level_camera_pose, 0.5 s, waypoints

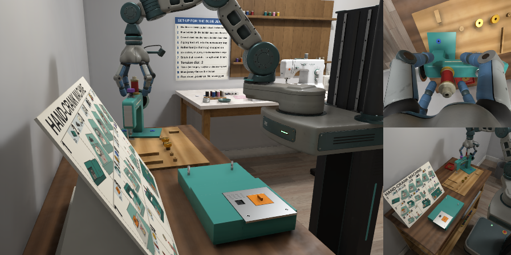R -202 145 1068, 0 100 0, -70 0 -71, 84, tips 0 -51 157, 51 0 157, 0 51 158, -51 0 158. Base. Camera 324, 0 26 97, 100 0 0
R450536517500600500430500429084t500500500i500500500m500500500r500500500 B500500500

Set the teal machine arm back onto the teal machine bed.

R449542517500600500430500429084t500499500
